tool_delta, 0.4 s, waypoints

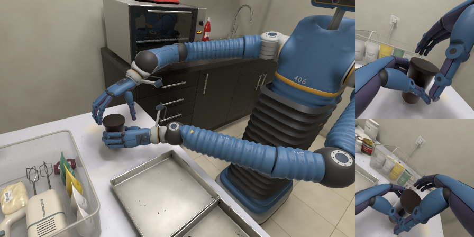R -180 418 568, -10 96 -26, -77 -24 -59, 116, tips 15 -25 140, 23 108 142, 6 109 142, -11 109 137. L -191 481 573, -75 37 55, 63 16 76, 72, tips 14 3 143, 23 -86 142, 6 -83 143, -10 -81 137. Camera 570, 6 57 82, 100 -10 0

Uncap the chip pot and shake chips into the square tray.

R498497514502499500476t500512504i500487500m500488500r500485500 L500500500500500500485t500475503i499514499m500514497r500506499
